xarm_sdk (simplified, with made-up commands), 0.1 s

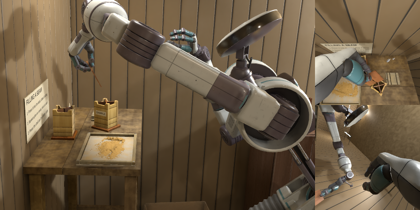R 425 -442 1249, 91 40 13, -38 63 68, 21, tips 22 37 153, 30 78 155, 6 79 155. L 776 -222 1152, -29 -50 -82, -82 -32 48, 0, tips 21 -47 153, 30 -64 155, 7 -66 154. Base. Camera 446 1395 1444, 2 -96 -27, -100 -3 4
right.set_servo_cartesian([425.3, -441.8, 1248.8, 78.9, 46.4, 105.7])
right.set_gripper_position(147)
right.move_thumb(21.6, 37.4, 152.8)
right.move_index(29.7, 78.1, 154.7)
right.move_middle(5.7, 78.5, 154.7)
left.set_servo_cartesian([775.9, -222.1, 1152.4, 149.5, -18.4, -58.1])
left.set_gripper_position(0)
left.move_thumb(21.3, -47.0, 153.2)
left.move_index(30.4, -64.2, 154.5)
left.move_middle(6.9, -66.2, 154.3)
base.move(0.0, 0.0, 0.0)

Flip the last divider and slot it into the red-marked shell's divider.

right.set_servo_cartesian([425.1, -442.0, 1248.7, 78.9, 46.4, 105.7])
right.set_gripper_position(148)
right.move_thumb(21.6, 37.5, 152.8)
right.move_index(29.7, 78.0, 154.7)
right.move_middle(5.7, 78.5, 154.8)
left.set_servo_cartesian([808.3, -202.7, 1141.6, 160.7, -14.5, -52.3])
left.move_thumb(27.3, -82.0, 137.2)
left.move_index(29.0, -41.7, 143.4)
left.move_middle(7.0, -55.3, 148.9)
base.move(0.0, -0.1, 0.0)
